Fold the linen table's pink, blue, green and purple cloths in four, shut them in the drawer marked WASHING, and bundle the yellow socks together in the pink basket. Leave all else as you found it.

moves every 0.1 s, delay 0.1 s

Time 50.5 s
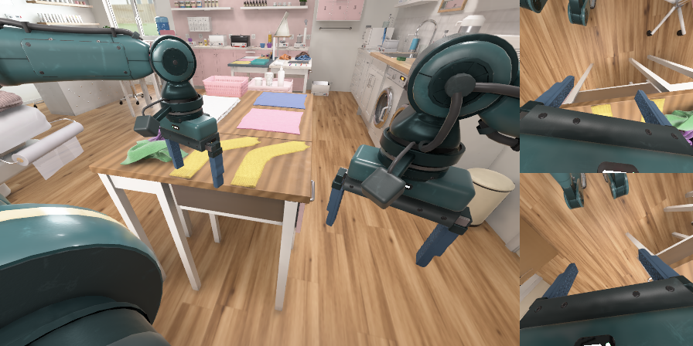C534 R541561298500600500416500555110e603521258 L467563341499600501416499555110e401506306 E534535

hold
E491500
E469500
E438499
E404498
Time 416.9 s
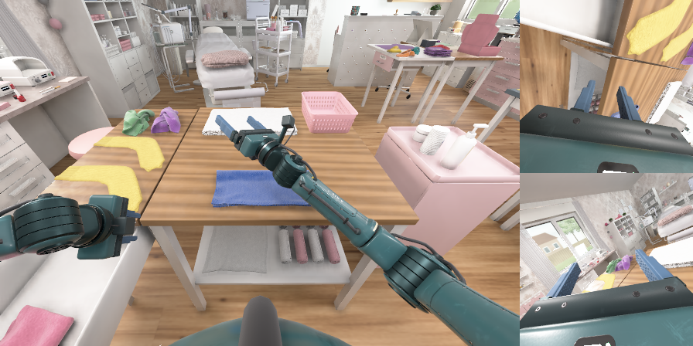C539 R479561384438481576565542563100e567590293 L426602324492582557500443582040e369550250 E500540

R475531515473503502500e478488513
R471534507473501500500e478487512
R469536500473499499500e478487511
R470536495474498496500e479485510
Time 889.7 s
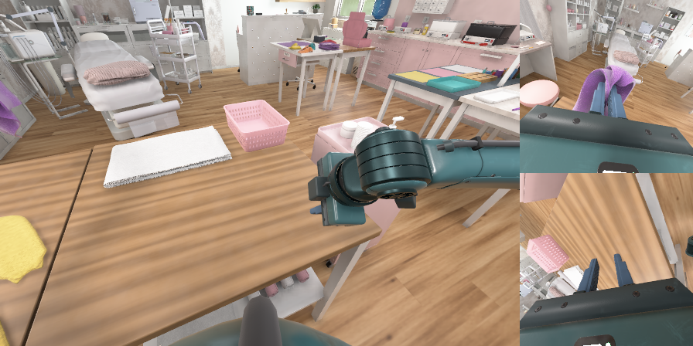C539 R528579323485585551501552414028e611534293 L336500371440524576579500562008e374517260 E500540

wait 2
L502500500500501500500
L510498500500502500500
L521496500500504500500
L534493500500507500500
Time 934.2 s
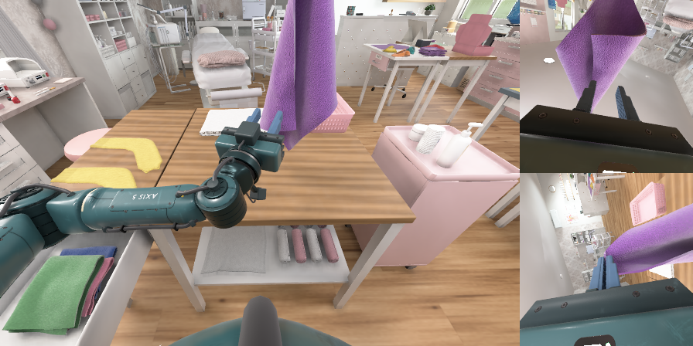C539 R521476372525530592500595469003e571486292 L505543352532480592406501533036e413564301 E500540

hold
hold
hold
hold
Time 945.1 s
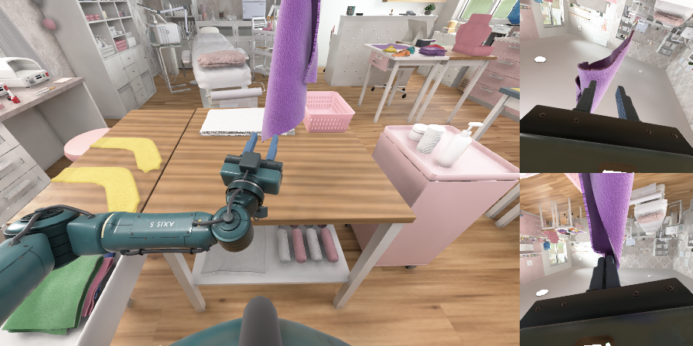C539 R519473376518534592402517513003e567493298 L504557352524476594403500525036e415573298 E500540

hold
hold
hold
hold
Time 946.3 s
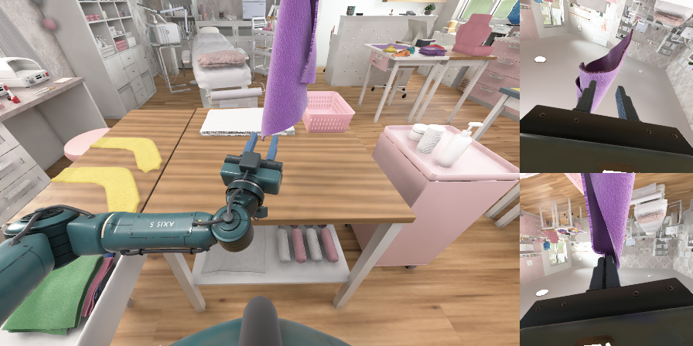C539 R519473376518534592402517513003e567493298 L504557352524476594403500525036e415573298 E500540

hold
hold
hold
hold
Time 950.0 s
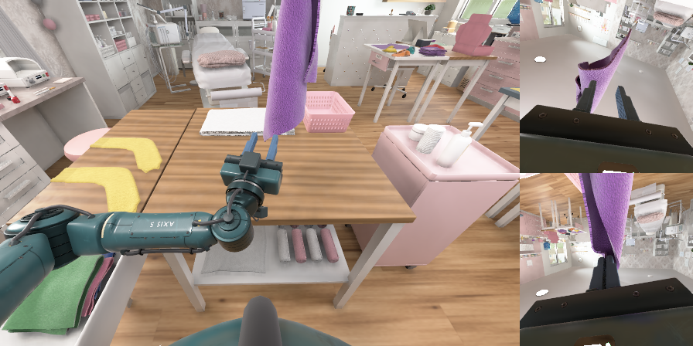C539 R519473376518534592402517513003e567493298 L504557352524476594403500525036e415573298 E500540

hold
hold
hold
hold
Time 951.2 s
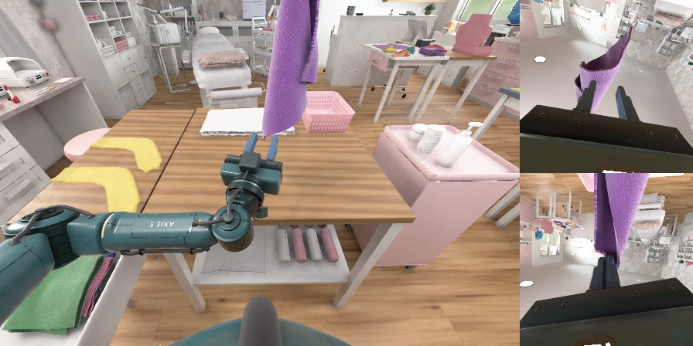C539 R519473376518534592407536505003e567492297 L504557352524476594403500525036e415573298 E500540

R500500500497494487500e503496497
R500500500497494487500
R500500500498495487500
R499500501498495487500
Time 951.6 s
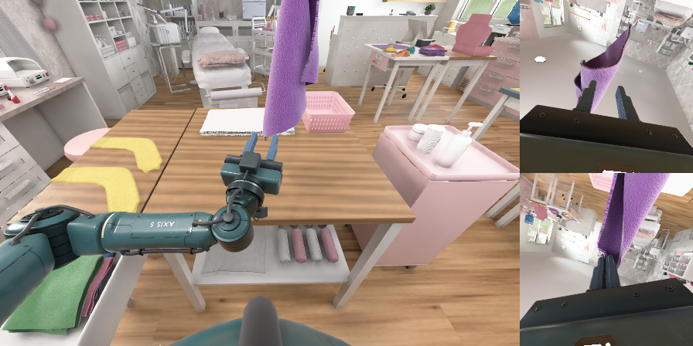C539 R519473377517534592416554496003e568491296 L504557352524476594403500525036e415573298 E500540

R500499501497495487500
R500499500497495487500
R500500500497494487500
R500500501497494486500
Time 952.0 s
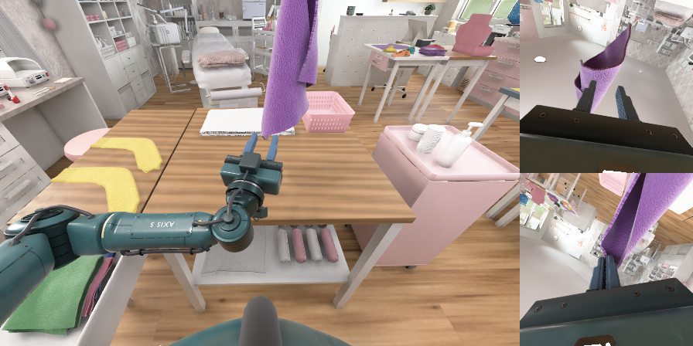C539 R518473377517534593428569488003e568490296 L504557352524476594403500525036e415573298 E500540

R500500501497495487500
R500500500498495487500
R500500500498495487500
R500500500497495487500
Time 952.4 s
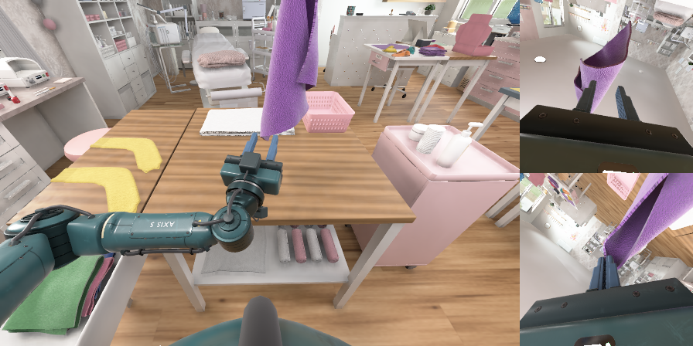C539 R519473377516534593445581480003e569490295 L504557352524476594403500525036e415573298 E500540

R500500501497495487500e500495496
R499499501497494487500
R500499500497494487500
R500500500498495487500
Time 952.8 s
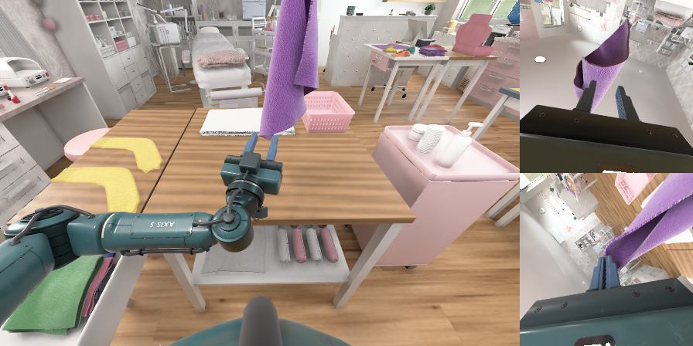C539 R518473377515535593463589473003e569488294 L504557352524476594403500525036e415573298 E500540

R500500500498495487500
R500500500498495487500
R501500501497495486500
R500500501497495486500
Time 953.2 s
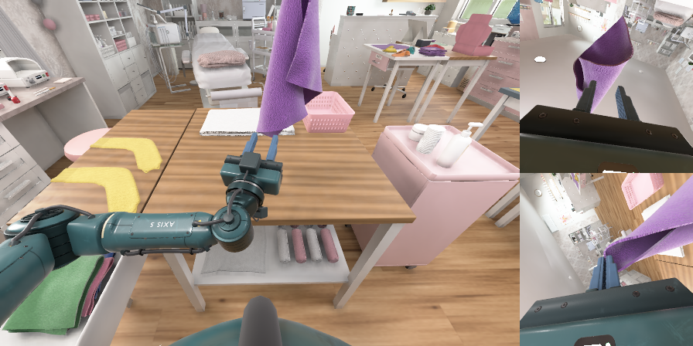C539 R518473377515534593483593468003e569488294 L504557352524476594403500525036e415573298 E500540

R500500500498494487500
R500500500498494487500
R501499500498495487500
R500499501498495487500
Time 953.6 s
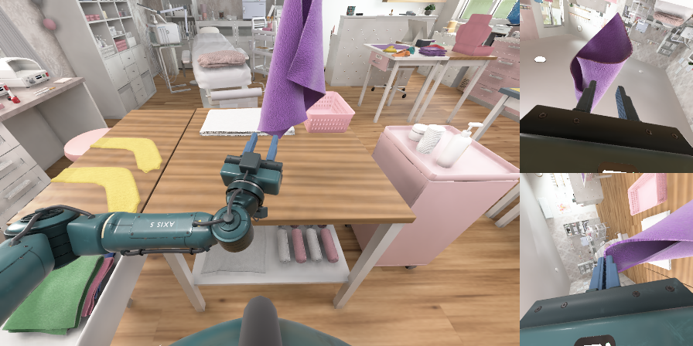C539 R519473378514534593505593465003e569488293 L504557352524476594403500525036e415573298 E500540

R499500501498495487500
R500500501498495487500
R500500500498494487500
R500500500498494487500
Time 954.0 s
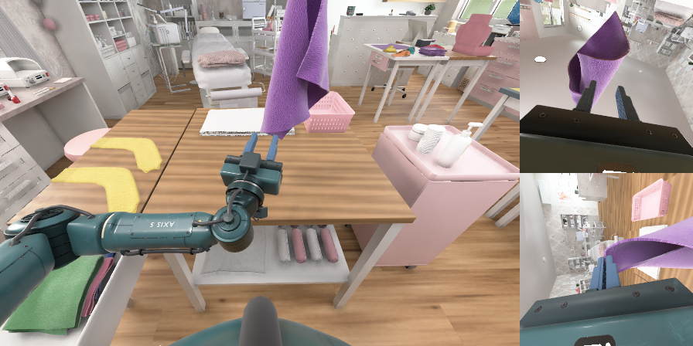C539 R518473378514534593525590464003e570487293 L504557352524476594403500525036e415573297 E500540

R500500500498495487500
R500500500497495486500e499496496
R499500500497495486500
R500499501498495487500
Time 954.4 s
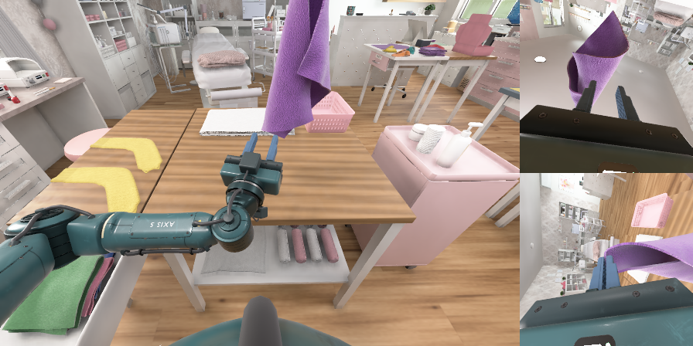C539 R519473378514534593546581463003e570486292 L504557352524476594403500525036e415573298 E500540

R500500501498494487500
R501500501498494487500
R500500500498495487500
R500500500498495487500
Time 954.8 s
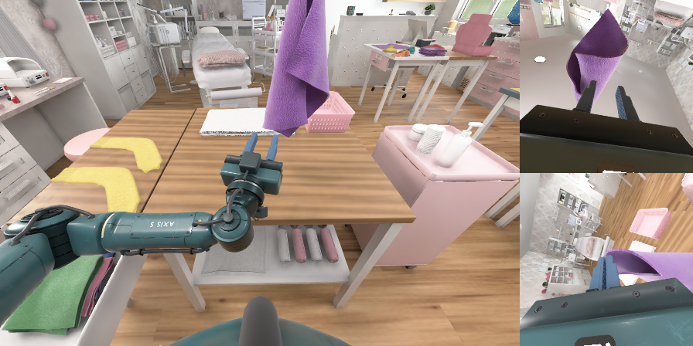C539 R519473378512534593563570466003e570486292 L504557352524476594403500525036e415573298 E500540

R499500500498495486500
R500500501498495486500
R500500501498495488500
R500500500498496490500
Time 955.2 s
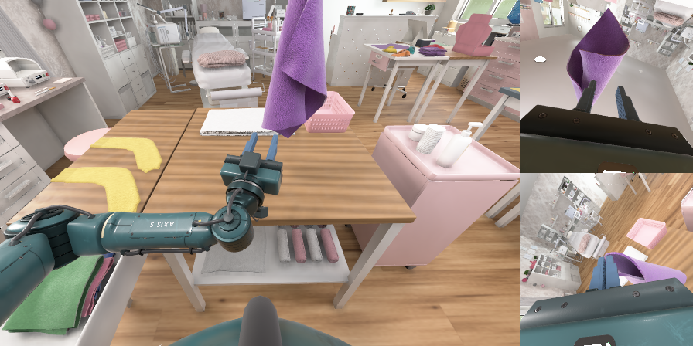C539 R519473379513534593578555469003e570485291 L504557352524476594403500525036e415573298 E500540

R500499500499497493500
R499499500499498496500
R500500500
hold
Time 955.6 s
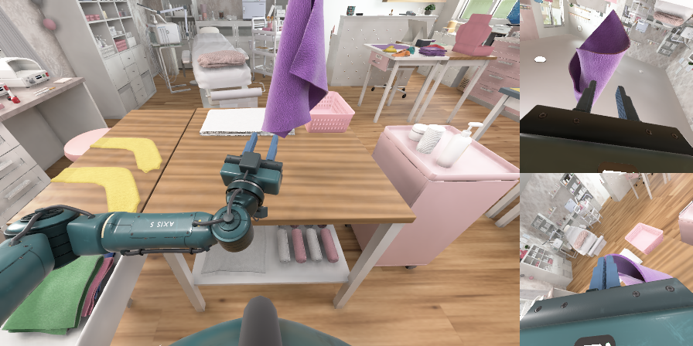C539 R518473379512535593584547472003e570485291 L504557352524476594403500525036e415573298 E500540

hold
hold
hold
hold
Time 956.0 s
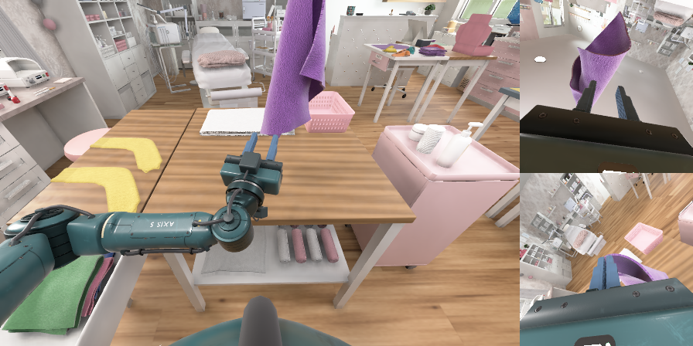C539 R519473379512535593584547472003e570485291 L504557352524476594403500525036e415573298 E500540

hold
hold
hold
hold
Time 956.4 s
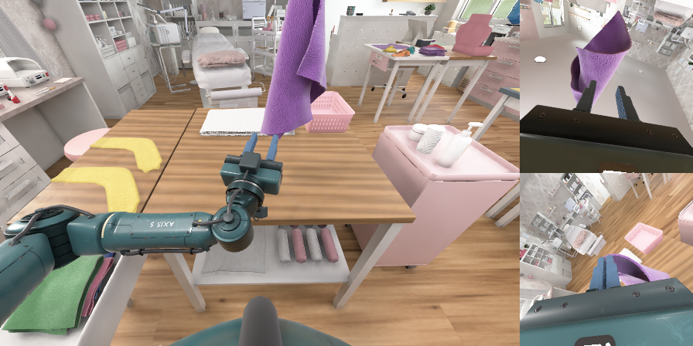C539 R519473379512535593584547472003e570485291 L504557352524476594403500525036e415573298 E500540

hold
hold
hold
hold
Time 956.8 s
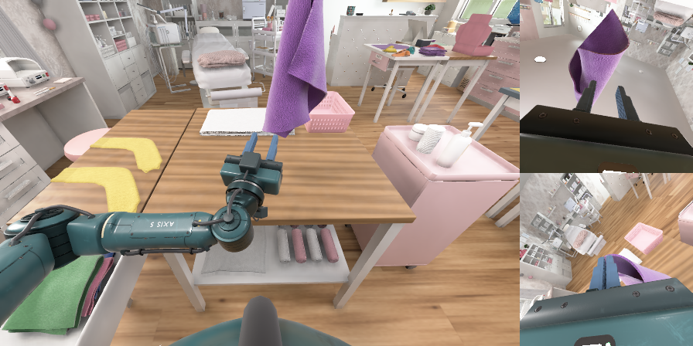C539 R519473379512535593584547472003e570485291 L504557352524476594403500525036e415573298 E500540

hold
hold
hold
hold
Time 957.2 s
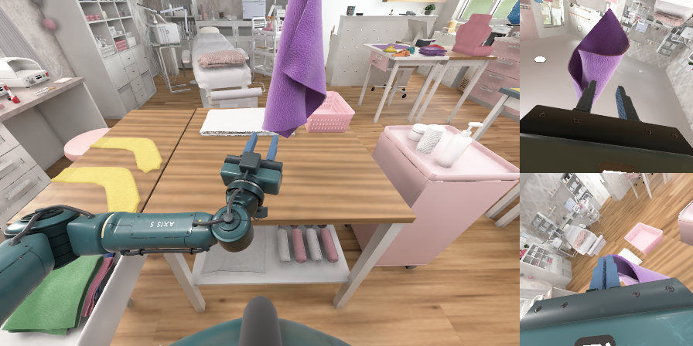C539 R519473379512535593584547472003e570485291 L504557352524476594403500525036e415573298 E500540

hold
hold
hold
hold
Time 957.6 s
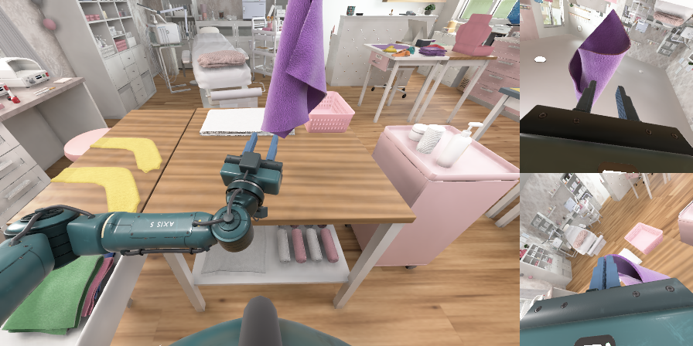C539 R519473379512535593584547472003e570485291 L504557352524476594403500525036e415573298 E500540

hold
hold
hold
hold
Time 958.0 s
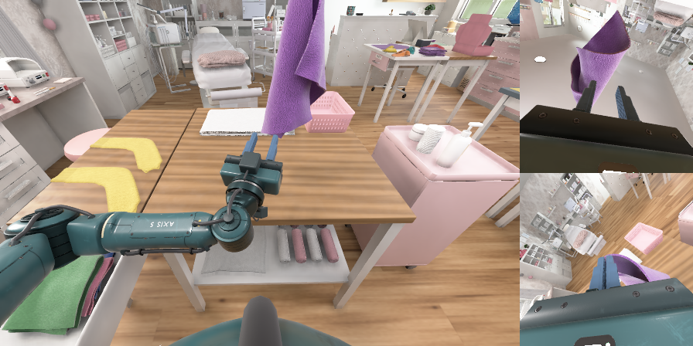C539 R519473379512535593584547472003e570485291 L504557352524476594403500525036e415573298 E500540

hold
hold
hold
hold
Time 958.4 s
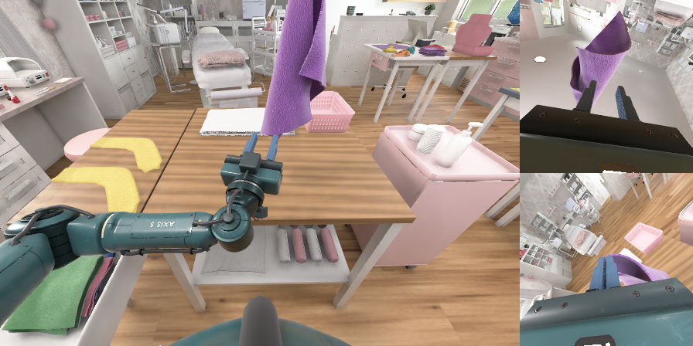C539 R519473379512535593584547472003e570485291 L504557352524476594403500525036e415573298 E500540

hold
hold
hold
hold
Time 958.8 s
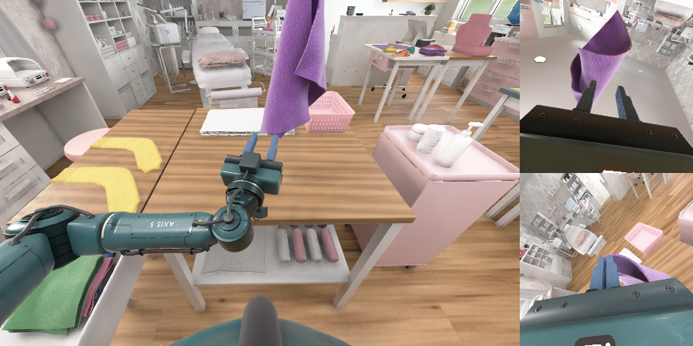C539 R519473379512535593584547472003e570485291 L504557352524476594403500525036e415573298 E500540

hold
hold
hold
hold
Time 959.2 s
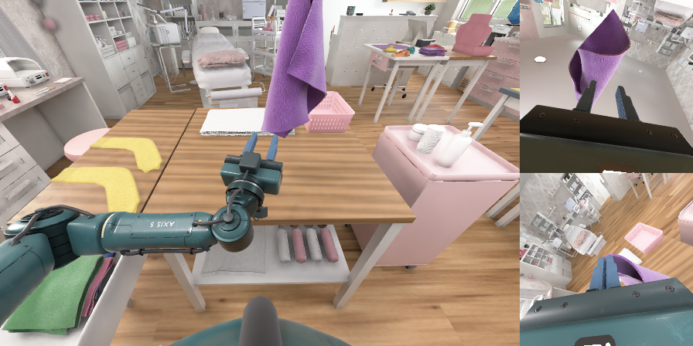C539 R519473379512535593584547472003e570485291 L504557352524476594403500525036e415573298 E500540

hold
hold
hold
hold
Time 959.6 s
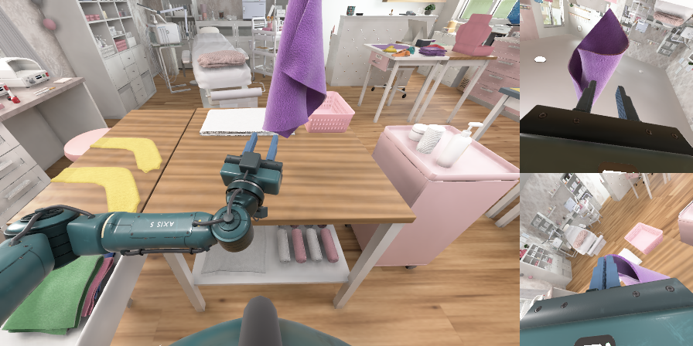C539 R519473379512535593584547472003e570485291 L504557352524476594403500525036e415573298 E500540

hold
hold
hold
hold
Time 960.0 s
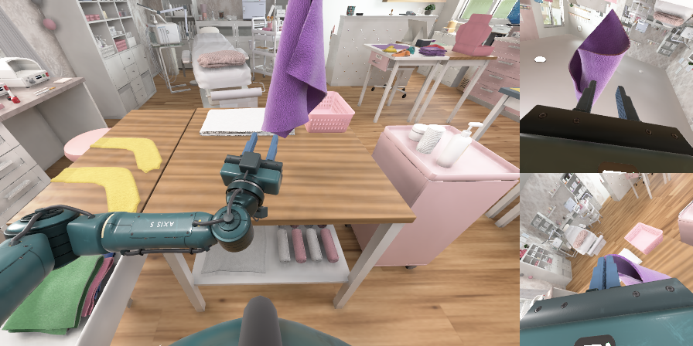C539 R519473379512535593584547472003e570485291 L504557352524476594403500525036e415573298 E500540

hold
hold
hold
hold
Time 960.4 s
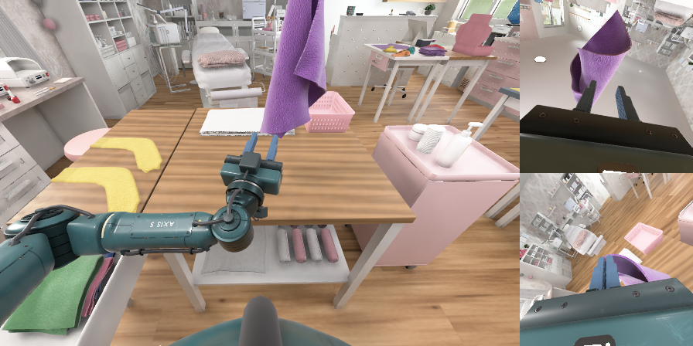C539 R519473379512535593584547472003e570485291 L504557352524476594403500525036e415573298 E500540

hold
hold
hold
hold
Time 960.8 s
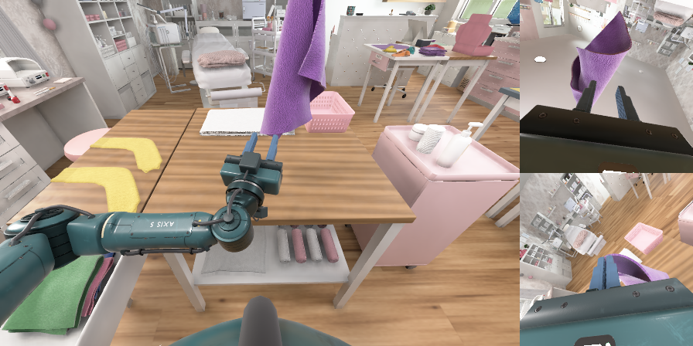C539 R519473379512535593584547472003e570485291 L504557352524476594403500525036e415573298 E500540

hold
hold
hold
hold
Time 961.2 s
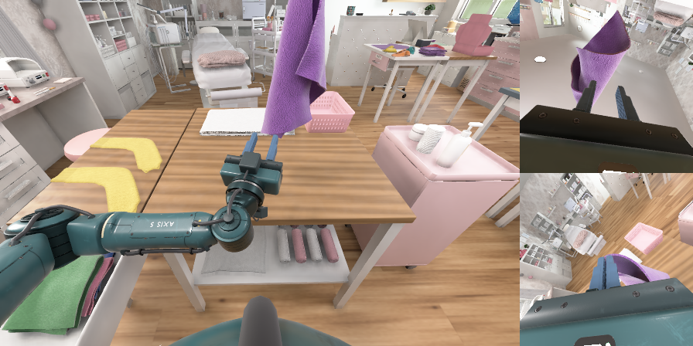C539 R519473379512535593584547472003e570485291 L504557352524476594403500525036e415573298 E500540

hold
hold
hold
hold
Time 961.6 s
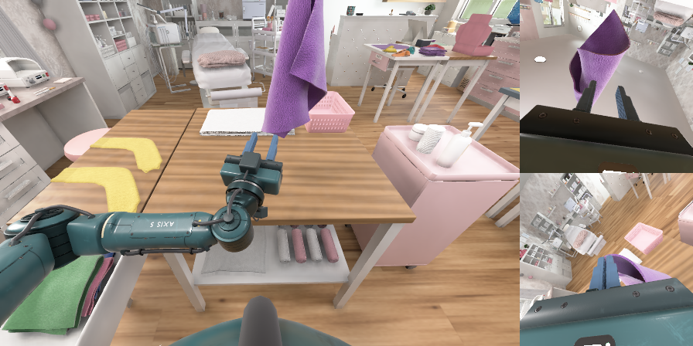C539 R519473379512535593584547472003e570485291 L504557352524476594403500525036e415573298 E500540

hold
hold
hold
hold
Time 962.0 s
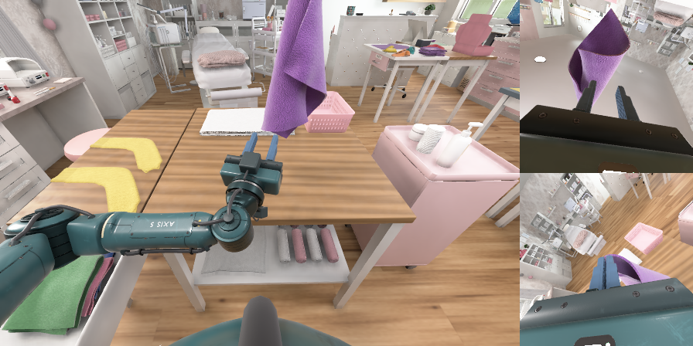C539 R519473379512535593584547472003e570485291 L504557352524476594403500525036e415573298 E500540

R500500500500499500500 L500498500500502500490
R499500500500497500500 L500495500500504500500
R499500500501496500500 L501492501499505501500e491488502
R499500500501495500500 L501490502499507501500
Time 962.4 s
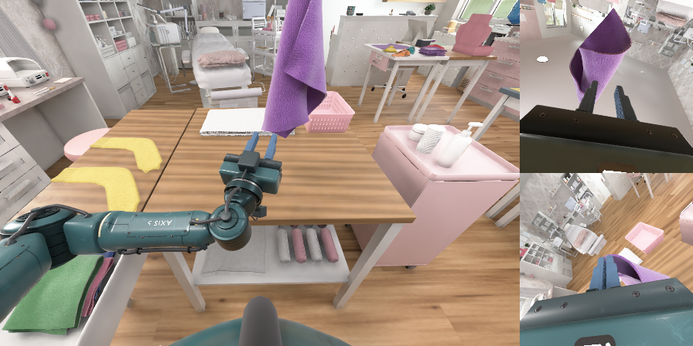C539 R518473379509535593584547474003e572486291 L504555353528476593404500529026e413571298 E500540

R499500500500495500500 L501489502499508501500
R499500500500494500500 L500490501499508501500
R499500500500494500500 L501489501499508501500
R499500500500495500500e507500498 L501489501499508501500
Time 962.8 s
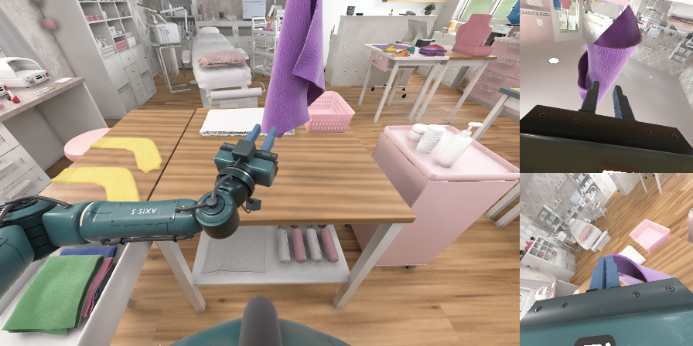C539 R518473379502534594586547481003e575487291 L504551353539479590408499539026e408565297 E500540

R498500500500495500500 L501489502499508501500
R498499500500494500500 L500490501499508501500
R499500500500494500500 L500490501499508501500
R499500500500494500500 L501490501498508501500
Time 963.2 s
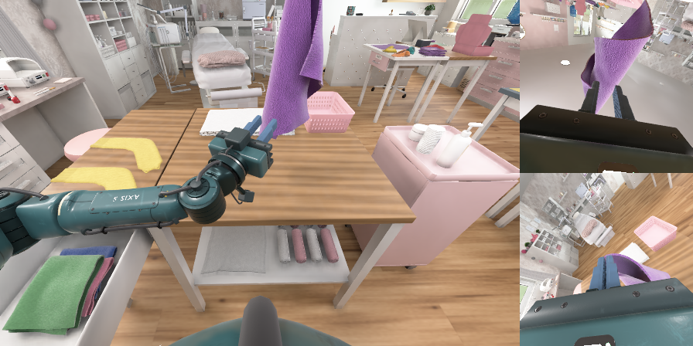C539 R517473379494534594587547488003e578488291 L504547354549481585413498550026e403560296 E500540

R499500500500495500500 L501489501498507501500
R499500500501495500500 L501489501499507501500
R499500500501494500500 L501490502499508501500e492485498
R498500500500494500500 L501490502499508501500e490486497
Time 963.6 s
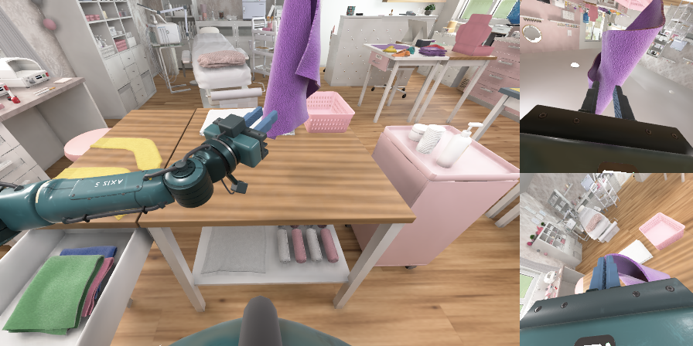C539 R517473379487534593588547495003e581489291 L505542355558484580419498559026e399555295 E500540

R499500501500495500500 L500489502499508501500e492486497
R499500501500495500500 L500489501499508501500
R499500500500494500500 L501490501499508501500
R499499500500494500500 L501490501499508501500
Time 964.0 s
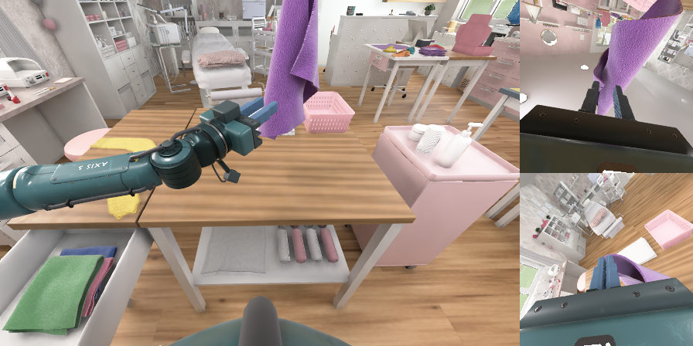C539 R516473379480534592588547502003e583491292 L505538355568486572427498568026e396550294 E500540

R499500500500494500500 L501490501499508501500
R499500500500495500500 L500489501498508501500
R499500500501495500500 L501489502498507501500
R498500500501494500500 L501490501499507501500
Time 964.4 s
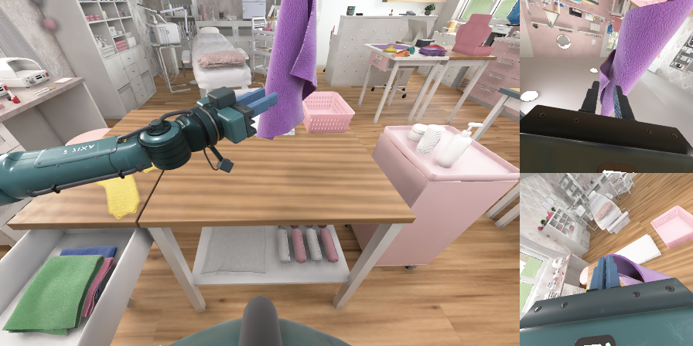C539 R516473379473534590588547509003e585493292 L505534356576489564435499576026e394544293 E500540

R498500500500494500500 L501491501499508501500
R499500500500495500500 L500490501499508501500
R499500500500496500500 L500491501499506500500
R499500500500497500500 L500494501500504500500
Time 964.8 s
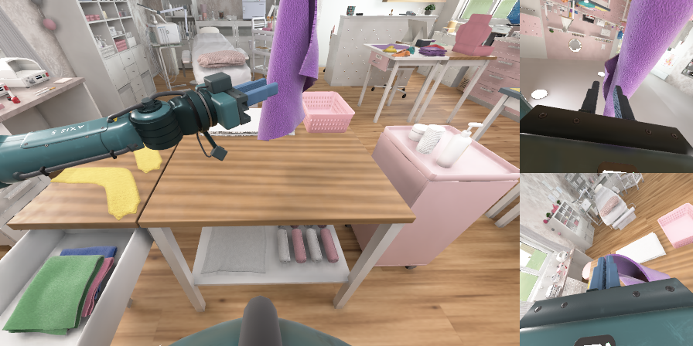C539 R515473379466534588587547516003e586494293 L506530357582491556444499583026e393540293 E500540

L500497501500502500500
R500500500
hold
hold
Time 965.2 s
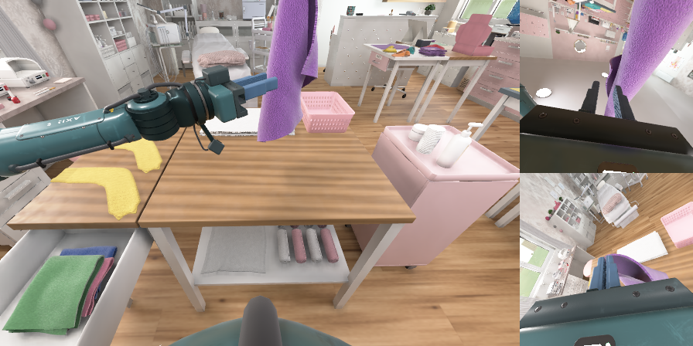C539 R515473379464534587586547517003e587495293 L506528357584491554446500584026e393539293 E500540

hold
hold
hold
hold
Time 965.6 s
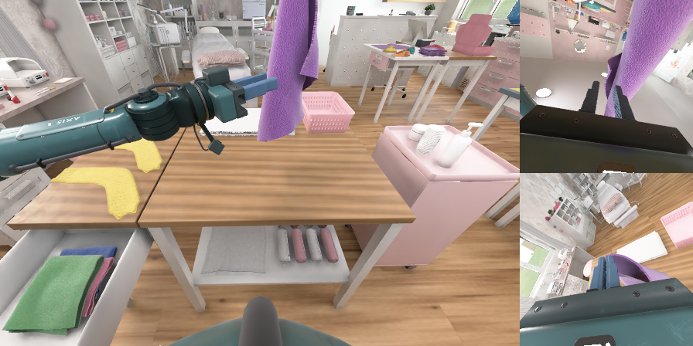C539 R515473379464534587586547517003e587495293 L506528357584491554446500584026e393539293 E500540

hold
hold
hold
hold
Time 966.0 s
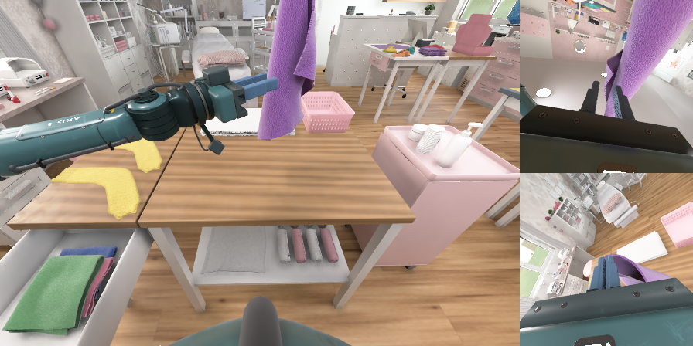C539 R515473379464534587586547517003e587495293 L506529357584491554446500584026e393539293 E500540

hold
hold
hold
hold
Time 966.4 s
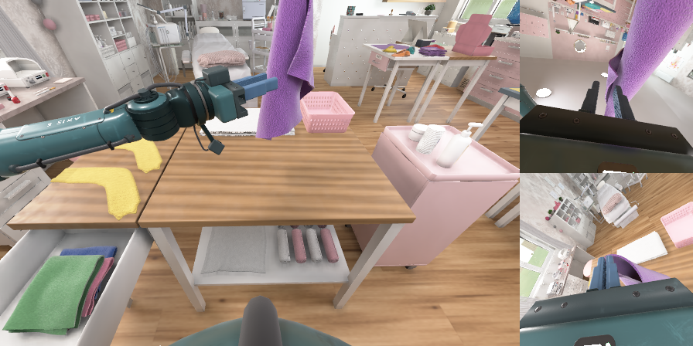C539 R515473379464534587586547517003e587494293 L506529357584491554446500584026e393539293 E500540

hold
hold
hold
hold
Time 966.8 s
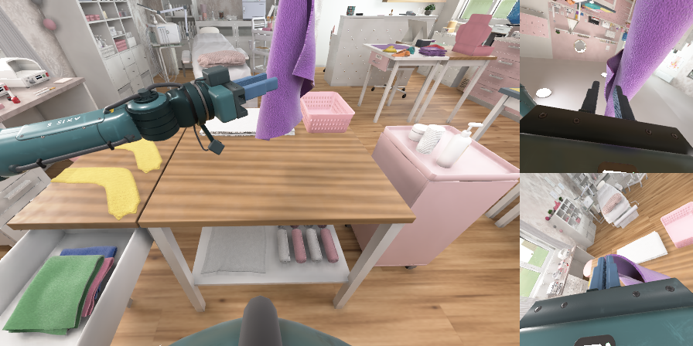C539 R515473379464534587586547517003e586494293 L506529357584491554446500584026e393539293 E500540

hold
hold
hold
hold
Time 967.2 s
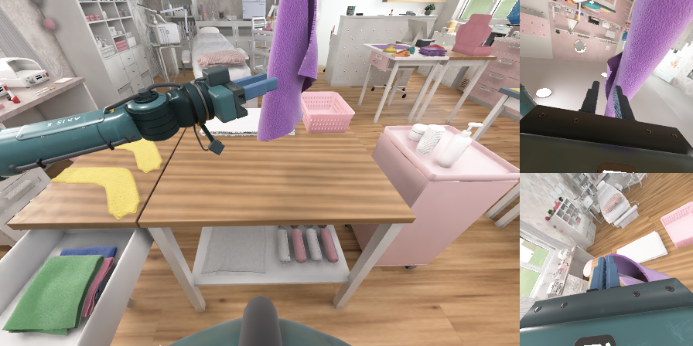C539 R515473379464534587586547517003e586494293 L506528357584491554446500584026e393539293 E500540

hold
hold
hold
hold
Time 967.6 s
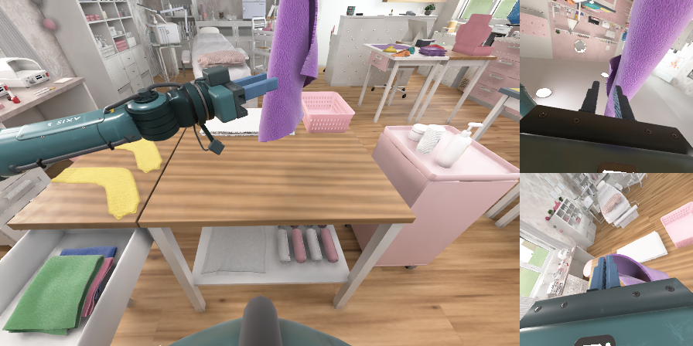C539 R515473379464534587586547517003e587495293 L506528357584491554446500584026e393539293 E500540

hold
hold
hold
hold
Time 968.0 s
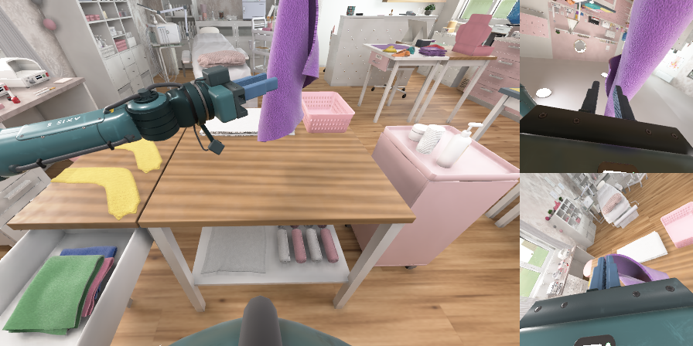C539 R515473379464534587586547517003e587495293 L506529357584491554446500584026e393539293 E500540

hold
hold
hold
hold
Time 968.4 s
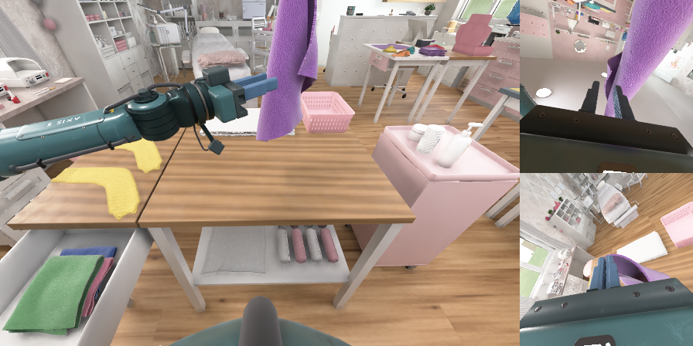C539 R515473379464534587586547517003e587495293 L506529357584491554446500584026e393539293 E500540

hold
hold
hold
hold
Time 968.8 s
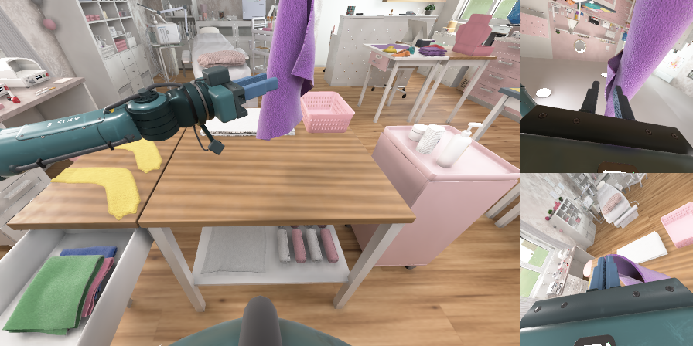C539 R515473379464534587586547517003e587495293 L506529357584491554446500584026e393539293 E500540

hold
hold
hold
L501502500500501500510
L503505501500502500500
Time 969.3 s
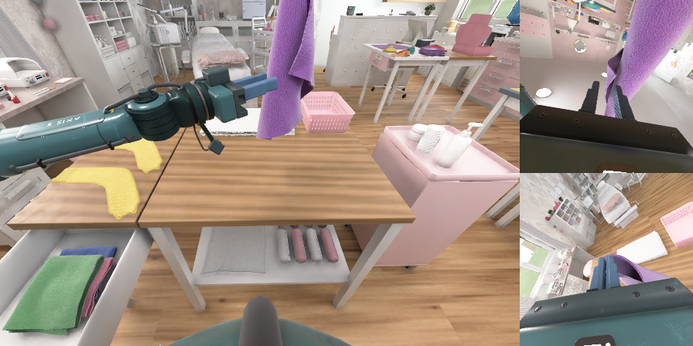C539 R515473379464534587586547517003e587495293 L506529357584491554446500584026e393540293 E500540

L505508502500503499500
L507509502501504499500
L508509502501504499500
L508508503500504499500
